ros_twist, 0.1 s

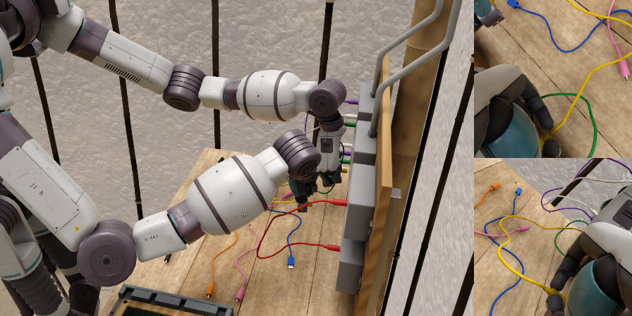R 736 -47 122, 17 -3 -98, 28 96 1, 0, tips 24 43 133, 27 70 136, 9 56 78. L 845 133 111, 43 47 -77, 21 78 59, 6, tips 24 -40 133, 26 -77 135, 9 -54 93. Base. Camera 571 -1038 872, -1 85 -52, 100 2 0

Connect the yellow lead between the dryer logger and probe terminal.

right_twist: {linear: {x: 0.000, y: 0.000, z: 0.000}, angular: {x: 0.00, y: 0.00, z: 0.00}}
right_gripper: {position: 0.000}
right_thumb: {thumb_x: 0.000, thumb_y: 0.000, thumb_z: 0.000}
right_index: {index_x: 0.000, index_y: 0.000, index_z: 0.000}
right_middle: {middle_x: 0.000, middle_y: 0.000, middle_z: 0.000}
left_twist: {linear: {x: 0.000, y: 0.000, z: 0.000}, angular: {x: 0.00, y: 0.00, z: 0.00}}
left_gripper: {position: 0.003}
left_thumb: {thumb_x: -0.002, thumb_y: -0.037, thumb_z: -0.002}
left_index: {index_x: -0.002, index_y: 0.032, index_z: -0.002}
left_middle: {middle_x: 0.000, middle_y: 0.000, middle_z: 0.000}
cmd_vel: {linear: {x: 0.000, y: 0.000}, angular: {z: 0.00}}
